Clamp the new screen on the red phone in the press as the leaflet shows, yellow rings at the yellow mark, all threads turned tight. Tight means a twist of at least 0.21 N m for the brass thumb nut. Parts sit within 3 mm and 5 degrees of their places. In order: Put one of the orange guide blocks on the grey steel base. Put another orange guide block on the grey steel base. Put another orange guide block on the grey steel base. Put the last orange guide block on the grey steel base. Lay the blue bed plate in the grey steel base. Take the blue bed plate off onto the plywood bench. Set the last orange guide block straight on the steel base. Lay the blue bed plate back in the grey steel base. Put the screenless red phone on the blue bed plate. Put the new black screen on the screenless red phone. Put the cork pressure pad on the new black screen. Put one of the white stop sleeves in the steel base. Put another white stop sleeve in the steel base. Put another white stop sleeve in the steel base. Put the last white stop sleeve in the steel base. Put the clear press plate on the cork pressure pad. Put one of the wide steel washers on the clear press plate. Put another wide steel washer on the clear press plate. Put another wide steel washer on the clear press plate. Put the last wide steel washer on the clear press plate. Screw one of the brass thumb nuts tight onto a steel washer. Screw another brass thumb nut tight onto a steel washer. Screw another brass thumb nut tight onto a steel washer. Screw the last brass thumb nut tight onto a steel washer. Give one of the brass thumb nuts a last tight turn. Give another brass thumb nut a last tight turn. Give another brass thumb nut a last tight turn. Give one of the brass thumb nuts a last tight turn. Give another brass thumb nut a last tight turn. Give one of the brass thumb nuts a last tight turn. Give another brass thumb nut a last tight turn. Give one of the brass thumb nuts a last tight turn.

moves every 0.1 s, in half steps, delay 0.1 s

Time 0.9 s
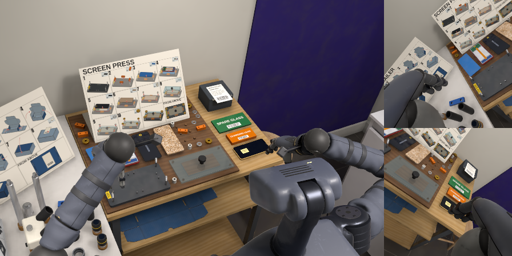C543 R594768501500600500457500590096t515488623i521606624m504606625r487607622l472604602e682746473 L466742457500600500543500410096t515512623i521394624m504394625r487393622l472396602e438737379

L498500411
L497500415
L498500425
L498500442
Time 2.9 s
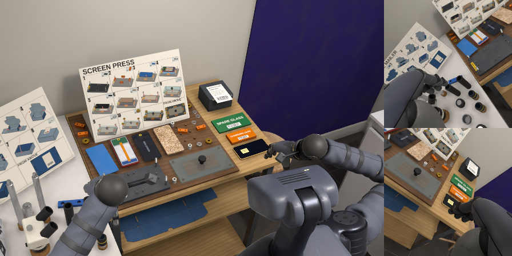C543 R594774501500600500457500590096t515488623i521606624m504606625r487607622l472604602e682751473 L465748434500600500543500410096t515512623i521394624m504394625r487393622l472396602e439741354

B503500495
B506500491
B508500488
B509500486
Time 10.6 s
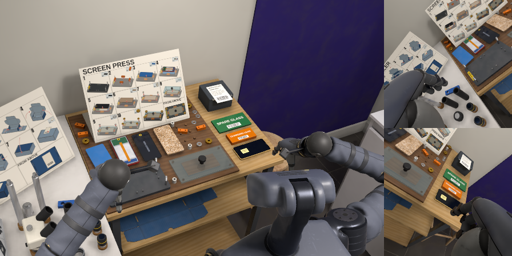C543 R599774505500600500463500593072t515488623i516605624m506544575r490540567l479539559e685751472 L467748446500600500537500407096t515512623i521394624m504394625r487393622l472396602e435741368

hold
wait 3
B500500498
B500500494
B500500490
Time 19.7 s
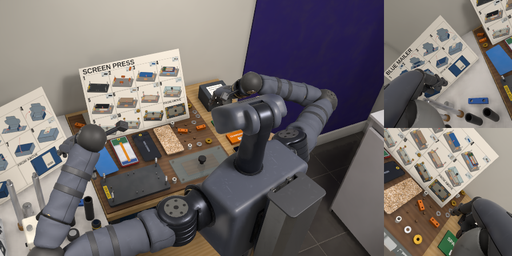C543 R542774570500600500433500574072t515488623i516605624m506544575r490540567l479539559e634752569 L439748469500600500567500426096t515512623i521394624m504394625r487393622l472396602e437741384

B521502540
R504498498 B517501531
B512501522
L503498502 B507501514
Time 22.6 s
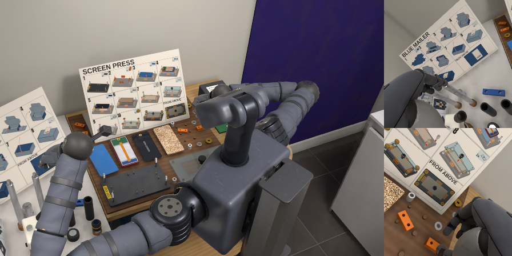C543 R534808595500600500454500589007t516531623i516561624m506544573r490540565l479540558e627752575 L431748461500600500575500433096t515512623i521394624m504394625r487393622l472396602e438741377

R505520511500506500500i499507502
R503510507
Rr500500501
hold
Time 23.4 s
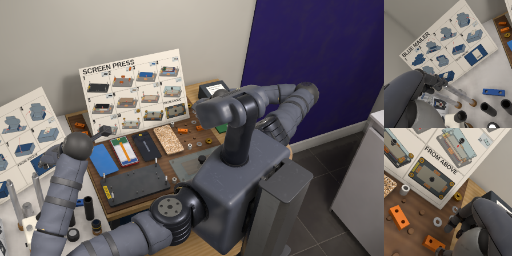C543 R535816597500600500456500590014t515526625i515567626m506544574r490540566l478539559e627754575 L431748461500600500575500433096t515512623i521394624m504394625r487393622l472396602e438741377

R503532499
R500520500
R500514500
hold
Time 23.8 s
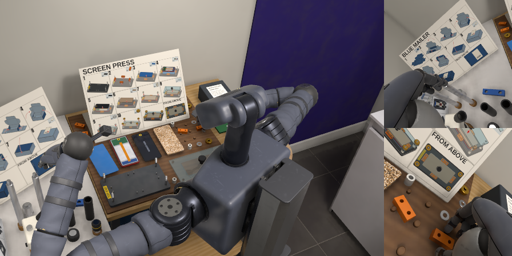C543 R536822597500600500456500590014t515526625i515567626m506544574r490540566l478539559e626755575 L431748461500600500575500433096t515512623i521394624m504394625r487393622l472396602e438741377

hold
hold
Rt500506500i500495500
Ri500494500
Rt500507500i500494500
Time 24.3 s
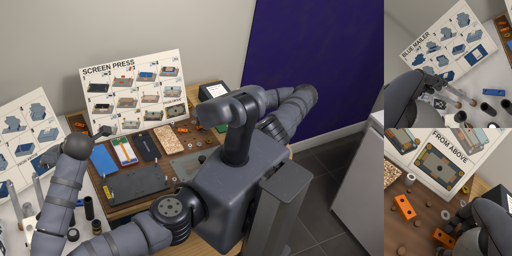C543 R536822597500600500456500590010t515530625i515565626m506544574r490540566l478539559e626755575 L431748461500600500575500433096t515512623i521394624m504394625r487393622l472396602e438741377

Rt500506500i500493500
Rt500505500i501493500
Rt500506499i501492499
Rt501505498i502492497r500500499
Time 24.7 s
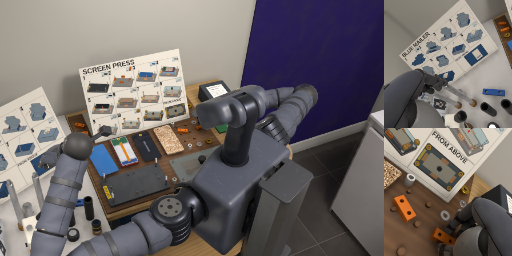C543 R536821597500600501456499590004t515534625i515561627m506544574r490540566l478539559e626755575 L431748461500600500575500433096t515512623i521394624m504394625r487393622l472396602e438741377

Rt501511496i502488495m500500497r500500497l501500498
R501500498t502516495i503484494
R499486497t502516495i502485495m500500497r500500497l501500497
R495470497m500500497r500500497
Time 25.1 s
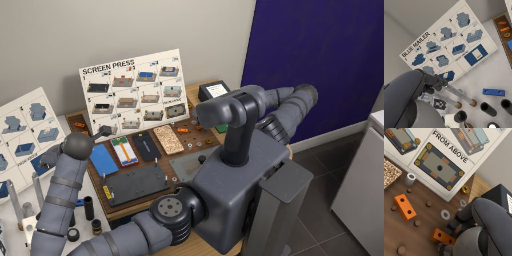C543 R536821597500600500456500590002t515534625i516560626m506544571r490540563l479539557e626755575 L431748461500600500575500433096t515512623i521394624m504394625r487393622l472396602e438741377

R479458481m500500497r500500497l500500498
R462458460m500500497r500500497l500500498
R442468439e443542524
R430478428m500500497r500501497l500501498
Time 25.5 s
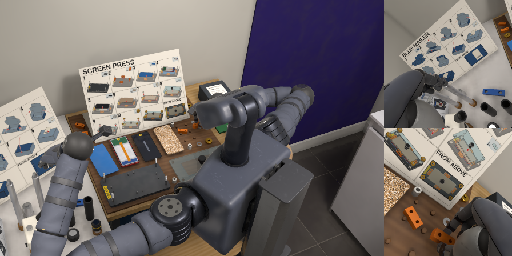C543 R528813589500600500456500590003t515534625i515560626m506544568r490540560l479540554e620759578 L432747461500600500575500433096t515512623i521394624m504394625r487393622l472396602e438741377

R425484422
R424488419m500500497r500501498l500501498
R424490419
R424490419m500500497r499501498l500501498e374548504
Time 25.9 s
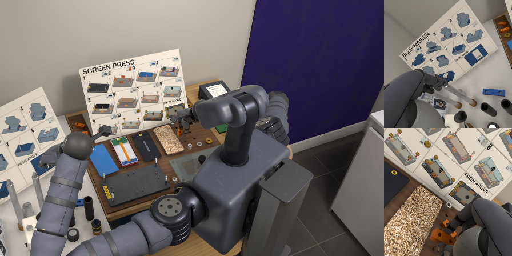C543 R512810572500600500456500590003t515534625i515560626m506544565r490541558l478541552e597774582 L431748461500600500575500433096t515512623i521394624m504394625r487393622l472396602e438741377

R425490422
R425488422
R424488419m500501499r500502499e373502488
R424488419e374474489
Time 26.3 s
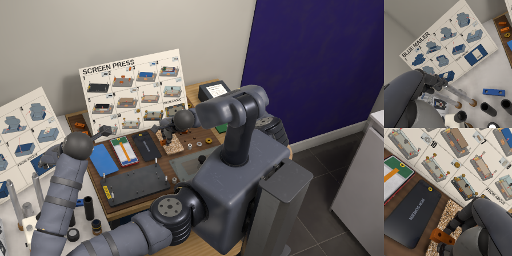C543 R496807555500600500456500590003t515534625i515560626m507544563r490542556l478542551e569779579 L431748461500600500575500433096t515512623i521394624m504394625r487393622l472396602e438741377

R425488422e378454487
R426490420e382448478
R426492420e390456466
R428500421e400460458
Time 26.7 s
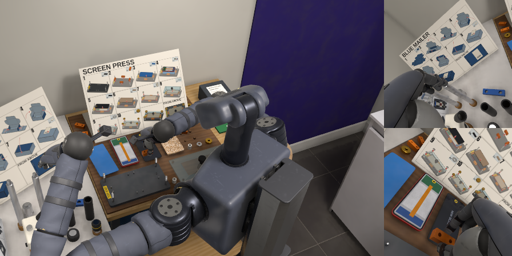C543 R479805538500600501456500590003t515534625i515560626m507545562r490543556l478542551e543770574 L431748461500600500575500433096t515512623i521394624m504394625r487393622l472396602e438741377

R440518435e421464460
R455532452e444468469
R475536473e468474483
R488530489e485478494
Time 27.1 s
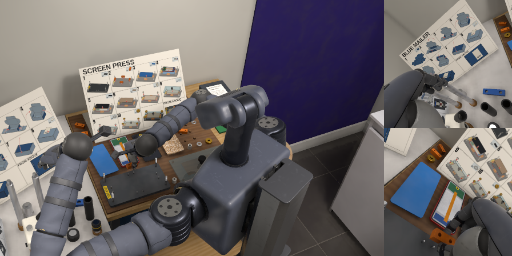C543 R469811527501600501456500590003t515534625i515560626m507545562r490543556l478542551e530763567 L431748461500600500575500433096t515512623i521394624m504394625r487393622l472396602e438741377

R498518499e496488499
R500506500
hold
hold
hold
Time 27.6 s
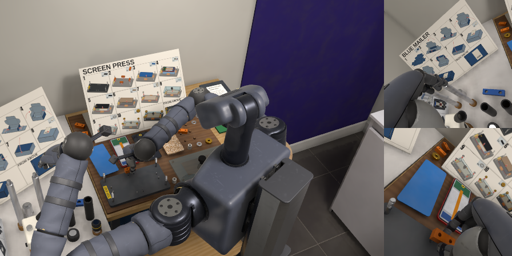C543 R469813526500600500456500590003t515534625i515560626m507545562r490543556l478542551e529761567 L431748461500600500575500433096t515512623i521394624m504394625r487393622l472396602e438741377

R504502498
R507506497501502503500e499492502
R507510497e497488501
R503510499e497490501
R500510500e499492502
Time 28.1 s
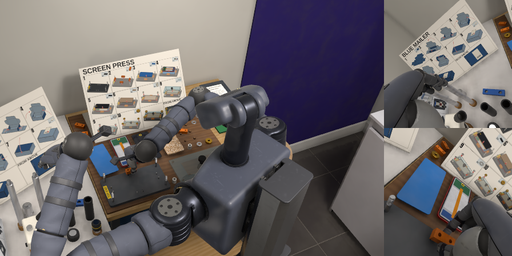C543 R470815526499600501457499590003t515534625i515560626m507545562r490543556l478542551e529760567 L431747461500600500575500433096t515512623i521394624m504394625r487393622l472396602e438741377

R500510500
R501512498
R501512498
R500510500
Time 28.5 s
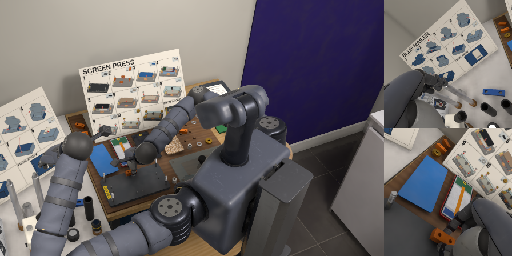C543 R470817526499600501457499590003t515534625i515560626m507545562r490543556l478542551e529760567 L431748461500600500575500433096t515512623i521394624m504394625r487393622l472396602e438741377

hold
hold
R500500500
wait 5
Rt501508498i501493498
Rt501500500i500499500
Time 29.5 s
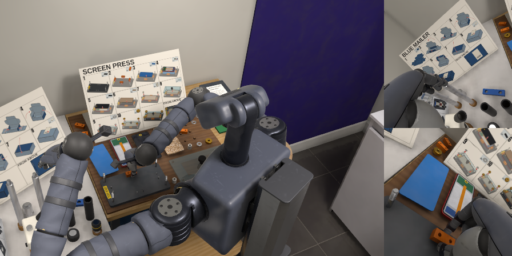C543 R470818526499600501457499590003t515534625i515560626m507545562r490543556l478542551e529760567 L431748461500600500575500433096t515512623i521394624m504394625r487393622l472396602e438741377

Rt500498500i500502500
Rt500497500i500503500
Rt500497500i500504500
Rt500494500i499506500m500500502r500499502l500499501
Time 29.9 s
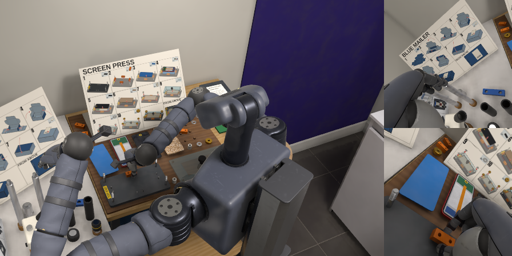C543 R470818526499600501457499590008t515532625i516563626m507545562r490543556l478542551e529760567 L431748461500600500575500433096t515512623i521394624m504394625r487393622l472396602e438741377

Rt500493499i499506499m500497504r500497503l501497503
Ri499504499m500500505r500498506l501498505
Rt500497500i500500499m500498505r500499504
Rt500501500i500499500m500500507r500500503l500500502
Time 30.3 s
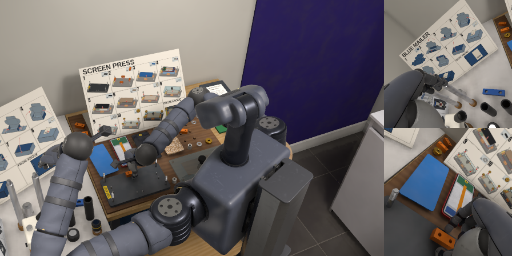C543 R470818526499600501457499590016t515525624i515569625m507544567r490541561l479539555e529760567 L431748461500600500575500433096t515512623i521394624m504394625r487393622l472396602e438741377

Rr500501504l500500502
Rt500502500m500501504
R500498500i500499500r500500502
Rm499500502r500500502l500500502
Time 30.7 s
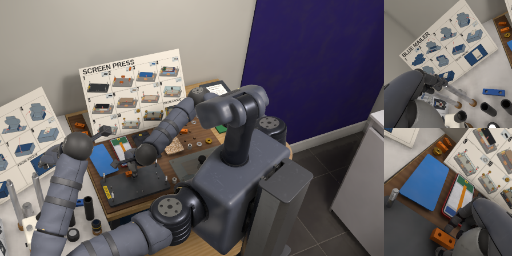C543 R470818526499600501457499590014t515527624i515568625m507543573r490541564l478539557e529760567 L431748461500600500575500433096t515512623i521394624m504394625r487393622l472396602e438741377

R501490503r500499501
R499478504501498498500
R495470518502496497500r500499501l501500501
R490470539503492492500
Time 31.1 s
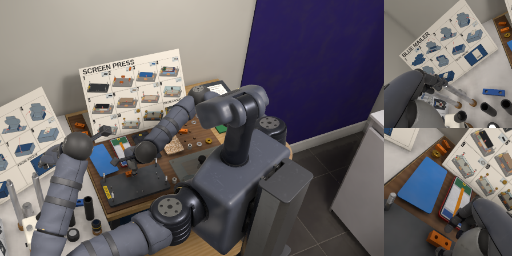C543 R469814527500600501456499590013t515527624i515567625m506543574r490540566l478539559e529758568 L431748461500600500575500433096t515512623i521394624m504394625r487393622l472396602e438741377

R483474564505488489500m500501500
R478478582507484486500
R476480588509484484500e525460524
R475482590509484487500
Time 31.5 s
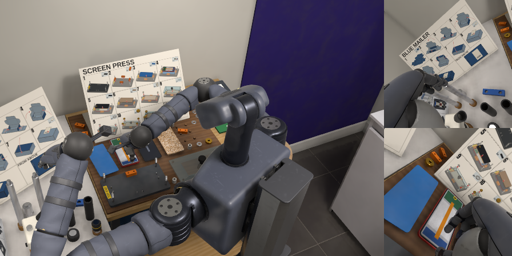C543 R465809544510599507446500584014t515527624i515567625m506544574r490540566l479539559e534751573 L431748461500600500575500433096t515512623i521394624m504394625r487393622l472396602e438741377

R476482588509482487500
R478484589509482487500
R478486585511484488500
R481486577511486491500
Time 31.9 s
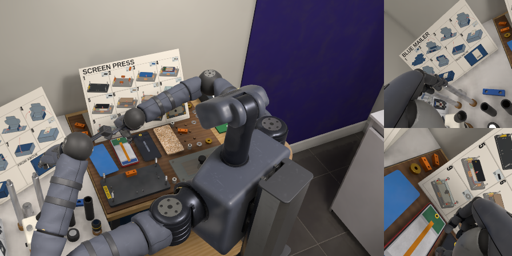C543 R460806563519597515436500577014t515527624i515567625m506544574r490540566l479539559e538746576 L431748461500600500575500433096t515512623i521394624m504394625r487393622l472396602e438741377

R484488562508490491500e507482505
R487490544506492495500e502484501
R492494526504494498500
hold
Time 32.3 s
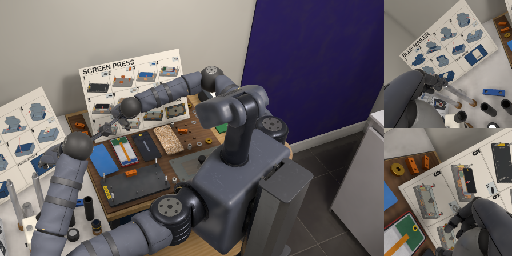C543 R458804573522595521431500573014t515527624i515567625m506544574r490540566l479539559e538743577 L431748461500600500575500433096t515512623i521394624m504394625r487393622l472396602e438741377

hold
hold
B500500505
B500500519
R499500497 B500500537
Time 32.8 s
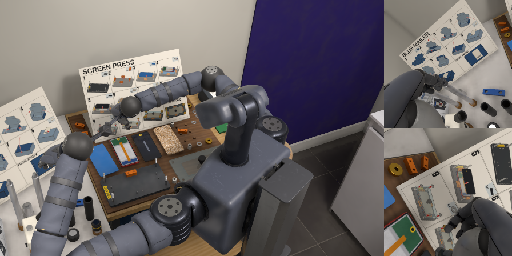C543 R457804573522595521430500572014t515527624i515567625m506544574r490540566l479539559e536743576 L431748460500600500575500434096t515512623i521394624m504394625r487393622l472396602e440741374

L499500494 B500500552
R496498495 B500500559
B500500558
B500500548
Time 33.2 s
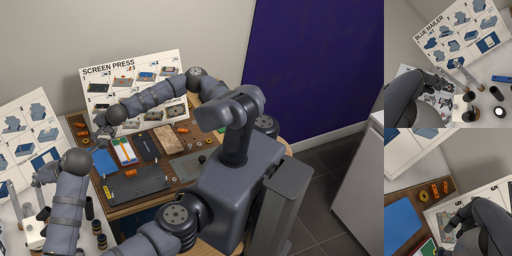C543 R439803555518595525420500560014t515527624i515567625m506544574r490540566l479539559e516743571 L432748440500600500585500447096t515512623i521394624m504394625r487393622l472396602e454741356

B500500532
hold
R503502506 L500500506
hold
